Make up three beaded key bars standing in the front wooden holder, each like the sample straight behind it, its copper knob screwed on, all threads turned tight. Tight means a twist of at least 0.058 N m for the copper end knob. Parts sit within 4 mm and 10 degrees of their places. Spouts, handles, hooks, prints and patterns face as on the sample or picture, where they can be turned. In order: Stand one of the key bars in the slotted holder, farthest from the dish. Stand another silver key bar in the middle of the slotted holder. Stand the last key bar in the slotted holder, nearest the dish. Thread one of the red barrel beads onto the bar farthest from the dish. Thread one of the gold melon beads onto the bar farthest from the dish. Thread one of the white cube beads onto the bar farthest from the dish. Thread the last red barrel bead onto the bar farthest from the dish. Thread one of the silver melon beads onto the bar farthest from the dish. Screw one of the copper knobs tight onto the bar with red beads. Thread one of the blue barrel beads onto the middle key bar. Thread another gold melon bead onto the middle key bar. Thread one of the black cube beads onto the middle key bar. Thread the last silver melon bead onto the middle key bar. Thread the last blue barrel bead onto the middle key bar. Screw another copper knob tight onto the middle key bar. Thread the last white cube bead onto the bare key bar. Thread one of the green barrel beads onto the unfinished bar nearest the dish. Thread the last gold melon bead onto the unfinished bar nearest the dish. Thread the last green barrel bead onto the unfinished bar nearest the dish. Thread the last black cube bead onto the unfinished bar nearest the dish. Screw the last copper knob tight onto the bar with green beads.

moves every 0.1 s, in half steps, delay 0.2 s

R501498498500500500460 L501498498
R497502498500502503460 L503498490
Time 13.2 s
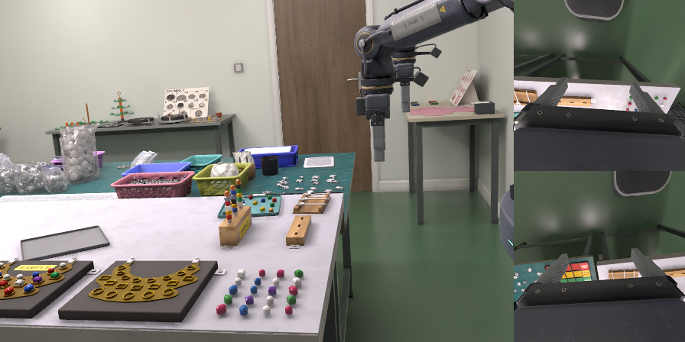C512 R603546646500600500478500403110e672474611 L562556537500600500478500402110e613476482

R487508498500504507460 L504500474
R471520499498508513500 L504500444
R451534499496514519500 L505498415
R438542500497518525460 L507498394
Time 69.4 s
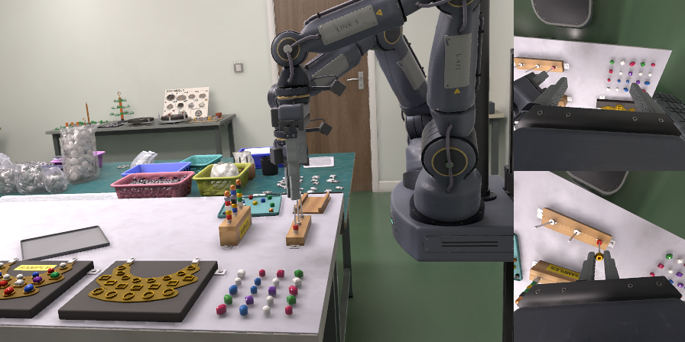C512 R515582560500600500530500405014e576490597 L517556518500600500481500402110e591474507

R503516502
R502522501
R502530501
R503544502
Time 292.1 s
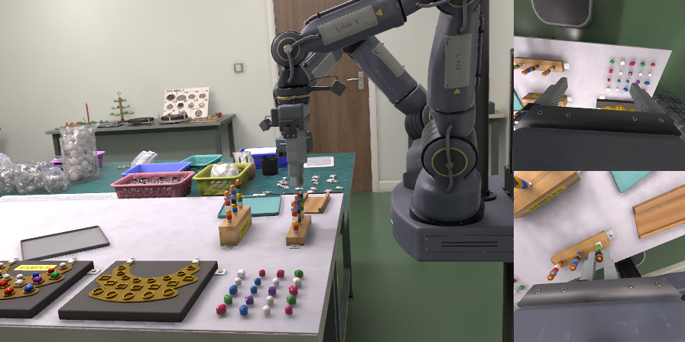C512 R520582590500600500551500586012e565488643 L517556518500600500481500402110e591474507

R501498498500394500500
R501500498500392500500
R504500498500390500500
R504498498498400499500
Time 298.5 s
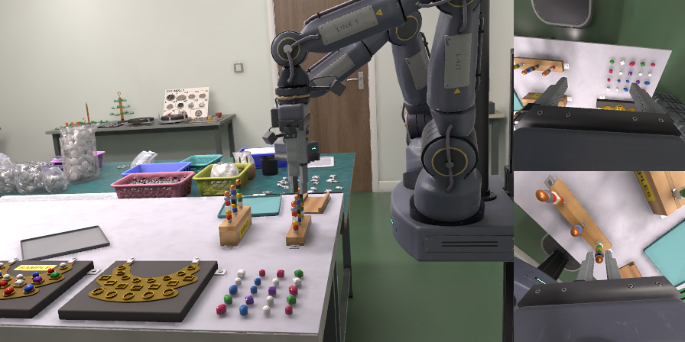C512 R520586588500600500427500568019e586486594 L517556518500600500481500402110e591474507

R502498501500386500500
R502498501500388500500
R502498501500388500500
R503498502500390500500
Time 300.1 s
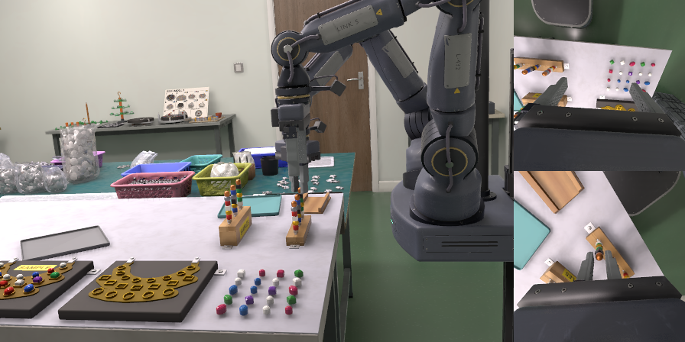C512 R521586589500600500579500438019e571483629 L517556518500600500481500402110e591474507

R503498502500388500500
R503498502500386500500
R502500501500388500500
R502500501500388500500
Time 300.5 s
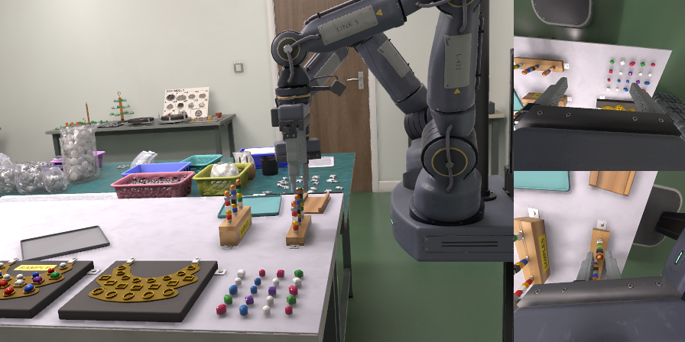C512 R521586589500600500599500517019e568485635 L517556518500600500481500402110e591474507

R503498502500386500500
R504498501498388499500
R504498501498386499500
R502498501499388502500
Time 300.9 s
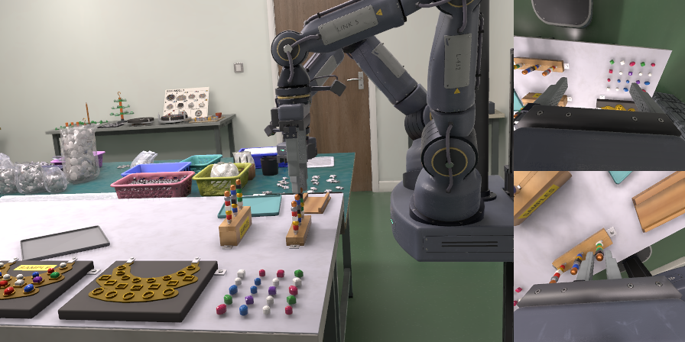C512 R521586589500600500554500584019e564488642 L517556518500600500481500402110e591474507

R502498501499388502500
R503500502500386500500
R502500501500396500500
R502498501500434500500
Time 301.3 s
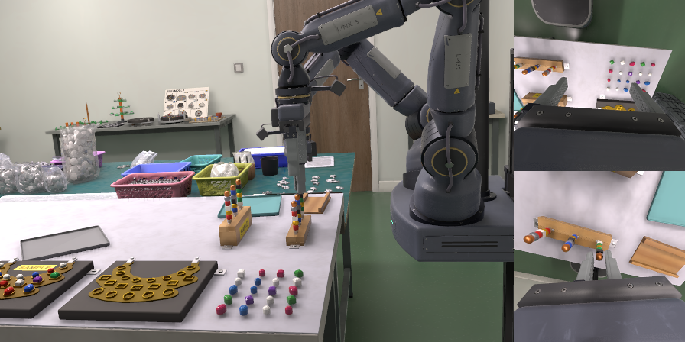C512 R521586589500600500473500596019e560493648 L517556518500600500481500402110e591474507

R502498501500476500500
hold
hold
R502500501500500500487
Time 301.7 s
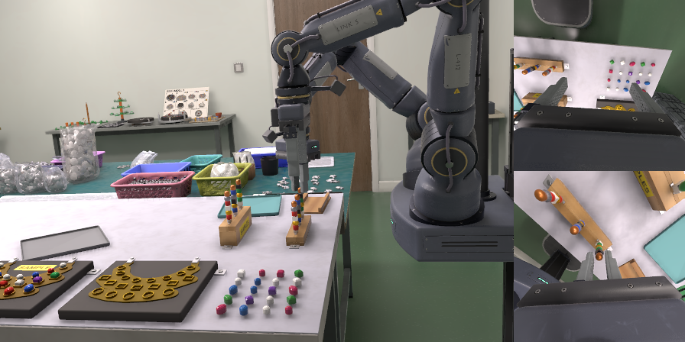C512 R521586589500600500430500571019e558496651 L517556518500600500481500402110e591474507

hold
hold
hold
R504498501500508500500
R504498501500546500500
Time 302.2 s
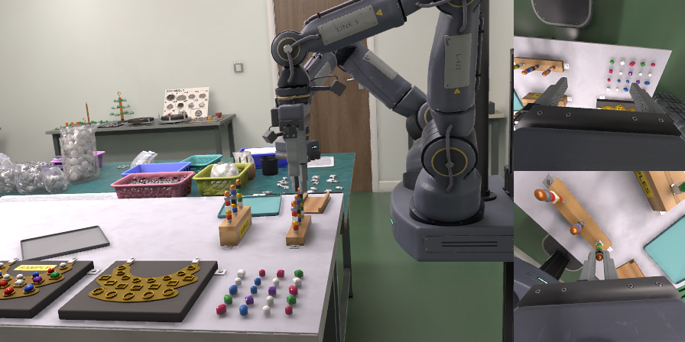C512 R521586589500600500430500571012e558496651 L517556518500600500481500402110e591474507

R502498501500588500500
R502498501500608500500
R502500501500612500500
R502500501500614500500
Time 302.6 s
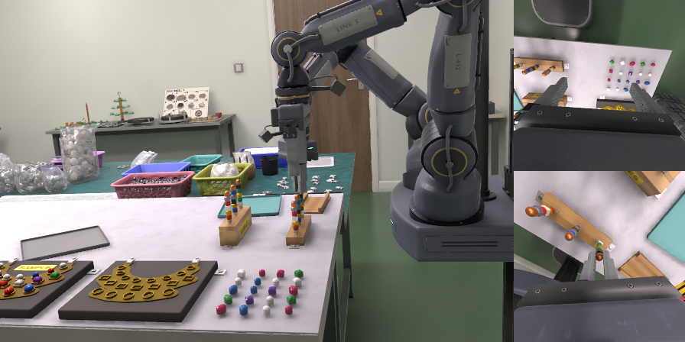C512 R521586589500600500457500590012e559494649 L517556518500600500481500402110e591474507

R502500501500612500500e521476468
R502500501502614501500
R503500500502614501500
R504500501500614500500
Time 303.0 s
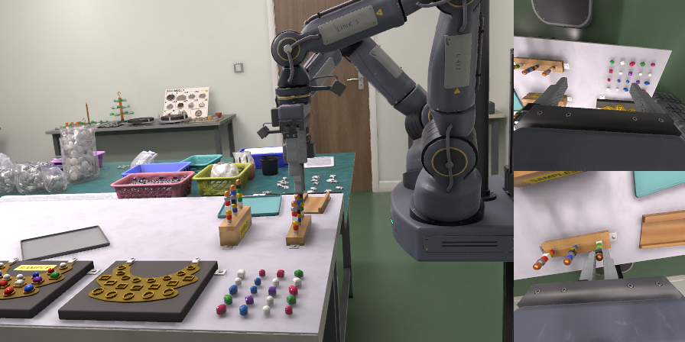C512 R521586589501600500537500593012e563489643 L517556518500600500481500402110e591474507

R503500502500614500500
R502500501500612500500
R502500501500616500500
R502500501502612501500
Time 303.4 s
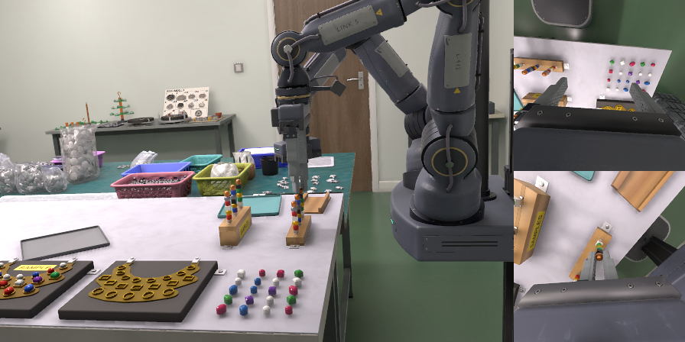C512 R521586589500600500594500535012e567485637 L517556518500600500481500402110e591474507

R502500501502610501500
R503500502500612500500
R503500502500612500500
R502500501500612500500
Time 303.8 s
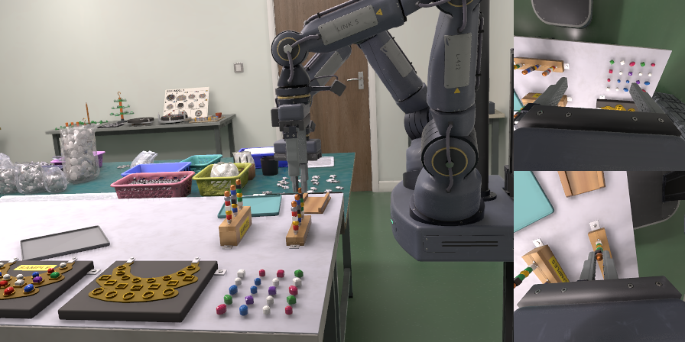C512 R521586589500600500588500453012e571483630 L517556518500600500481500402110e591474507

R502502501500612500500
R502502501500614500500
R502502501500614500500
R502502501500614500500
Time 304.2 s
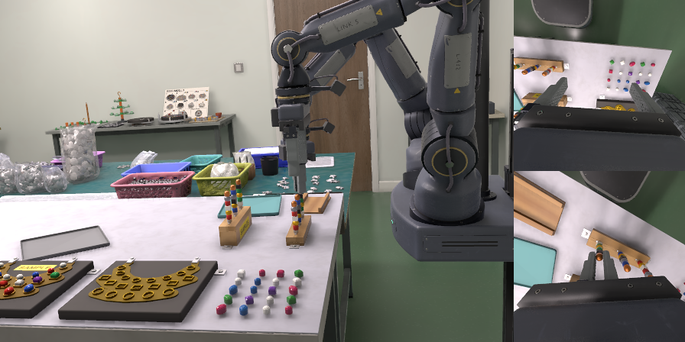C512 R521586589500600500525500403012e575481623 L517556518500600500481500402110e591474507

R503502502500610500500
R503502502500612500500e519502452
R503502502500614500500
R504502501502614501500
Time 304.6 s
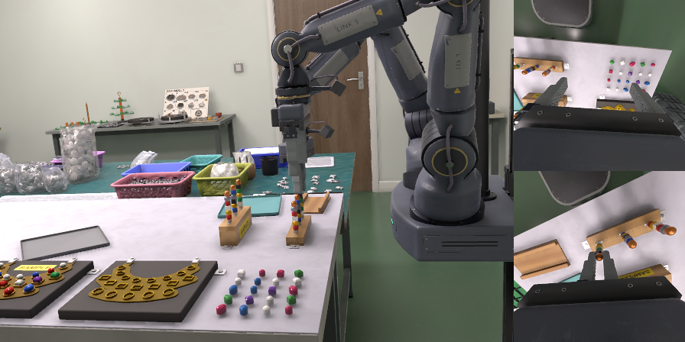C512 R521586589500600500445500416012e578481615 L517556518500600500481500402110e591474507

R504502501500614500500
R502502501500614500500
R502502501500614500500
R503502502501614498500
